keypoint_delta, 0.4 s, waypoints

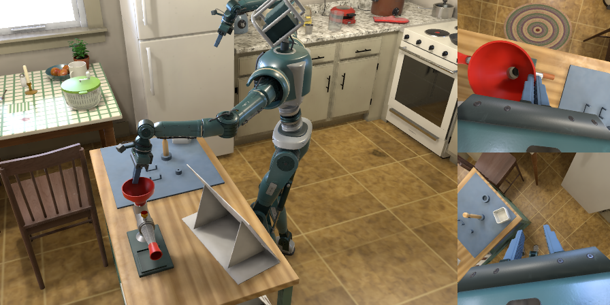R -63 784 2289, -42 91 7, 17 0 99, 40. L -357 996 1358, -27 94 -20, -36 9 93, 3. Base. Camera 1248, 0 54 84, 100 0 0

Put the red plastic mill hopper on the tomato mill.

R501500500 L500499500495501512504498488 B500500500
